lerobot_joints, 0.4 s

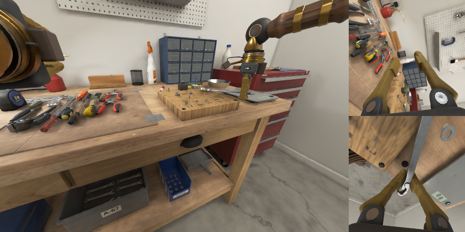R joints 109 66 62 86 98 81 -10, 475 -464 40, -3 -1 -100, 46 -89 0, 1. L joints 115 13 50 134 14 111 44, 482 82 183, 100 5 0, 0 0 100, 36. Torso joints 381. Camera 174 -35 172, 82 -36 -45, -40 -92 1
{"right_j1.pos": 108.9, "right_j2.pos": 65.9, "right_j3.pos": 62.1, "right_j4.pos": 85.7, "right_j5.pos": 98.1, "right_j6.pos": 81.1, "right_j7.pos": -10.1, "right_grip.pos": 1, "left_j1.pos": 114.8, "left_j2.pos": 12.5, "left_j3.pos": 50.5, "left_j4.pos": 133.7, "left_j5.pos": 13.6, "left_j6.pos": 110.9, "left_j7.pos": 43.6, "left_grip.pos": 36, "t1.pos": 380.6}

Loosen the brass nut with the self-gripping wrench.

{"right_j1.pos": 107.6, "right_j2.pos": 64.6, "right_j3.pos": 62.3, "right_j4.pos": 80.0, "right_j5.pos": 99.0, "right_j6.pos": 80.9, "right_j7.pos": -19.0, "right_grip.pos": 0, "left_j1.pos": 114.7, "left_j2.pos": 12.2, "left_j3.pos": 50.7, "left_j4.pos": 133.1, "left_j5.pos": 13.8, "left_j6.pos": 110.7, "left_j7.pos": 43.4, "left_grip.pos": 36, "t1.pos": 380.7}
